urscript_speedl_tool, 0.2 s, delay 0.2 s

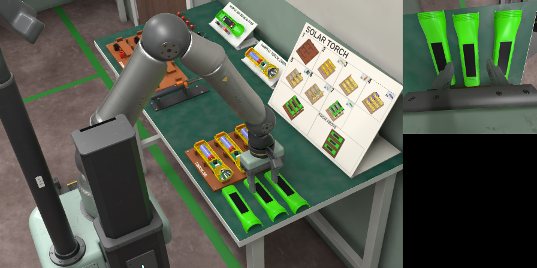R 73 1144 1079, 2 100 -3, -89 0 -45, 60. Camera 1206, -6 66 75, 100 9 0

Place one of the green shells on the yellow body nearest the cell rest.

speedl(in_tool([-0.001, -0.002, 0.010, 0.00, 0.00, 0.00]), a=5)
rq_move(116)
